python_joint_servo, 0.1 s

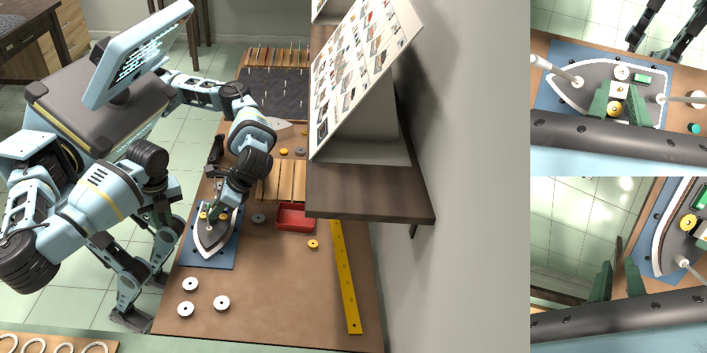R joints 135 50 -78 127 -74 101 -63, 405 -200 109, -1 0 -100, 61 79 0, 19. L joints 133 -3 -95 58 132 -95 80, 486 -85 77, -53 -18 -83, -31 95 -1, 25. Torso joints 255. Base. Camera 934 -743 862, -31 70 -65, 92 40 -1
right.servo_j([2.349, 0.878, -1.367, 2.220, -1.291, 1.761, -1.107])
right.gripper.move(0.019)
left.servo_j([2.326, -0.050, -1.657, 1.010, 2.306, -1.662, 1.393])
left.gripper.move(0.025)
torso.move(0.255)
base.move(0.000, 0.000, 0.000)

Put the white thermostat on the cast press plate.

left.servo_j([2.317, -0.050, -1.659, 1.012, 2.299, -1.656, 1.390])
left.gripper.move(0.000)
